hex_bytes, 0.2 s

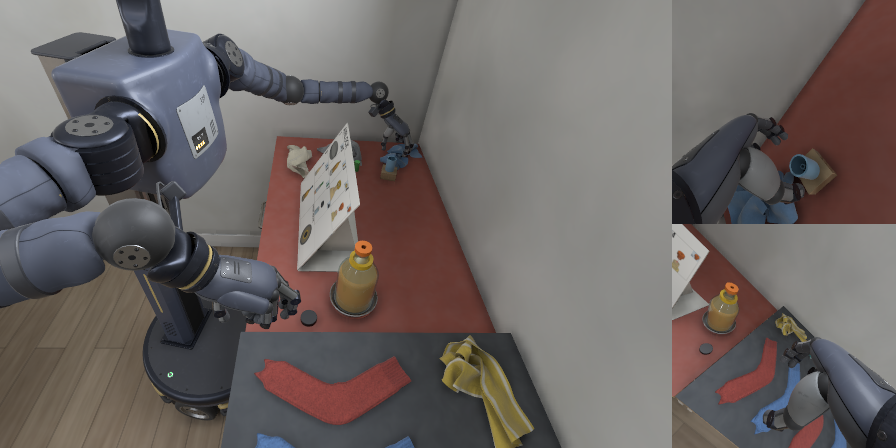R -84 463 287, 0 100 0, 98 0 22, 73, tips 15 3 124, 24 90 126, 6 91 125, -10 40 66, -21 40 59. L 283 689 1158, 0 100 0, -93 0 38, 67, tips 15 -6 125, 23 -88 125, 6 -88 125, -10 -40 66, -22 -39 59. Base. Camera 1572, 6 69 72, 100 -8 0

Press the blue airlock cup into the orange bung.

8008008008008008003E680080080080080080080080080080080080080080080080480A8908008008004D3800800800800800800800800800800800800800800800800800800
